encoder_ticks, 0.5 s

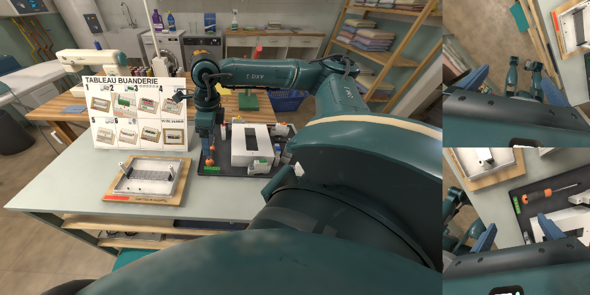R joints 95 71 -89 122 -85 94 13, 373 -291 167, 0 1 -100, 62 -78 -1, 86. L joints 119 46 -85 116 -59 103 -105, 341 161 326, 0 0 -100, 0 -100 0, 110. Torso joints 365. Base. Head -45 44. Camera 87 -58 496, 51 -51 -70, -71 -71 0
3130,2852,1040,3437,1081,3116,2199,86,3407,2566,1082,3368,1373,3225,855,110,365,0,0,2048,1535,2552

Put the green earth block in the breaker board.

3112,2854,1032,3440,1063,3099,2193,35,3407,2566,1082,3368,1373,3225,855,110,365,0,0,2048,1535,2552
